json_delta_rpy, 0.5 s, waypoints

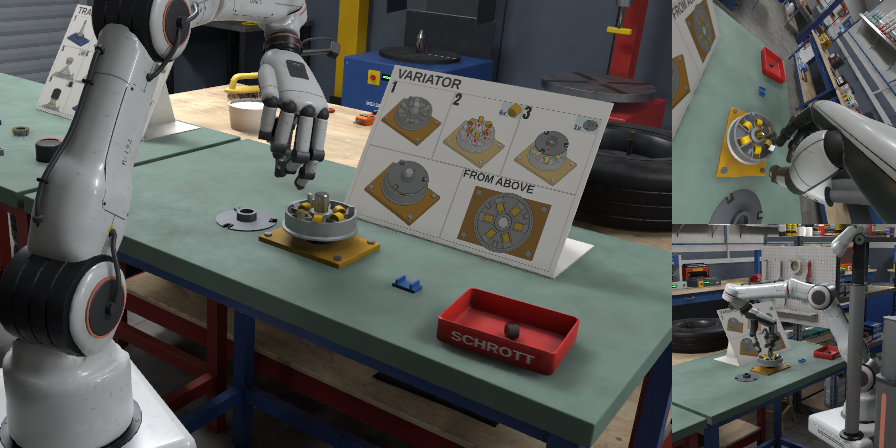R 494 210 982, -20 2 -98, -15 -99 1, 24, tips 23 38 176, 33 96 178, 7 69 158, -14 57 93, -30 55 85. Base. Camera -172 -873 1376, 54 76 -36, 83 -56 6

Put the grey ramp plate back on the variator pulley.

{"arm": {"position": {"x": -10.1, "y": 120.5, "z": -59.3}, "rotation": {"roll": -0.7, "pitch": -11.8, "yaw": -2.3}, "grip": 0.29, "thumb": {"thumb_x": -0.9, "thumb_y": -2.5, "thumb_z": -0.2}, "index": {"index_x": 0.3, "index_y": 0.3, "index_z": -0.1}, "middle": {"middle_x": 1.8, "middle_y": 28.3, "middle_z": 19.7}, "ring": {"ring_x": 0.1, "ring_y": 0.1, "ring_z": -0.6}, "little": {"little_x": 0.4, "little_y": 0.0, "little_z": -0.2}}, "base": {"forward": 0.0, "left": -0.1, "turn_left": 0.0}}
